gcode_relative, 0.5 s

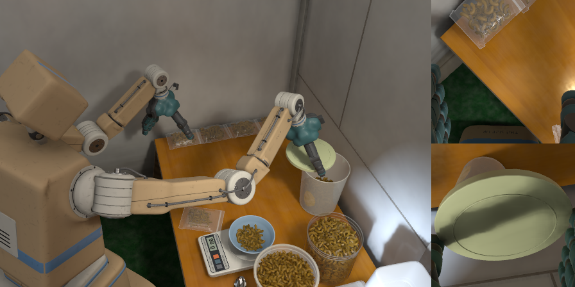R 800 -533 268, 35 -31 -88, 79 60 11, 156, tips 0 -97 179, 43 97 181, 14 97 181, -14 97 181, -43 97 181. L 703 44 190, 9 -5 -99, 9 -99 6, 156, tips 0 97 180, 43 -93 183, 14 -93 183, -14 -93 183, -43 -93 183. Camera -332 -806 1299, 64 39 -67, 51 -86 -1

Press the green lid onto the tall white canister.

T1 G91 G1 X5.8 Y-54.6 Z-2.7 A0.0 B0.0 C0.0 S152.7
T2 G91 G1 X0.0 Y-0.1 Z0.0
